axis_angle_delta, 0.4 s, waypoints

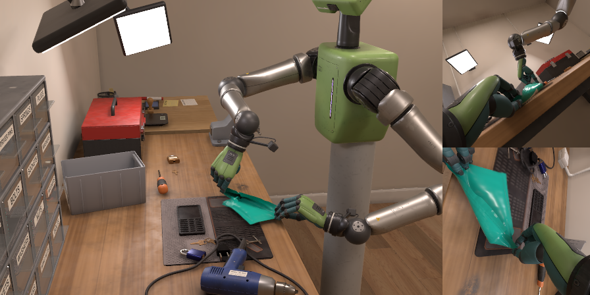R 472 118 42, 11 -46 -88, 57 76 -32, 0, tips 12 48 123, 16 58 123, 7 45 62, -10 43 56, -22 42 51. L 333 270 13, 75 -47 -46, -39 25 -89, 0, tips 19 -47 122, 22 -60 127, 4 -55 125, -13 -49 122, -27 -51 109. Camera 739 1571 706, -16 -93 -34, -98 17 0

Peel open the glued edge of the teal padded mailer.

right position: 0.8 -0.5 0.0; rotation: -0.05 0.00 -1.00 8.7; thumb: 0.5 2.0 -1.0; index: 0.3 -1.6 -0.7; middle: 0.0 0.0 0.0; ring: 0.0 -0.1 0.0; little: 0.0 0.0 0.0
left position: -0.2 0.3 -0.1; rotation: 0.42 0.85 0.31 0.2; thumb: 0.0 -2.3 -1.2; index: -0.3 2.3 -0.9; middle: 0.0 0.8 -0.4; ring: 0.0 -0.1 0.0; little: 0.0 0.0 0.0
